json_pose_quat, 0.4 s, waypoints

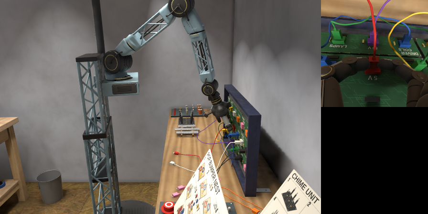R 683 -191 195, 41 -2 -91, 12 99 3, 13, tips 0 -21 157, 30 126 156, 0 16 159, -30 126 156. Base. Camera 187 -1568 753, 7 96 -28, 100 -9 -5
{"arm": {"position": [0.683, -0.191, 0.195], "rotation": [0.210, 0.061, 0.976, 0.004], "gripper": 0.013, "thumb": [0.000, -0.021, 0.157], "index": [0.030, 0.126, 0.156], "middle": [0.000, 0.016, 0.159], "ring": [-0.030, 0.126, 0.156]}, "base": [0.000, 0.000, 0.000]}

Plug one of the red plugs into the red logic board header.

{"arm": {"position": [0.694, -0.192, 0.192], "rotation": [0.210, 0.060, 0.976, 0.003], "gripper": 0.000, "thumb": [0.000, 0.003, 0.143], "middle": [0.000, -0.019, 0.133]}, "base": [0.000, 0.000, 0.001]}
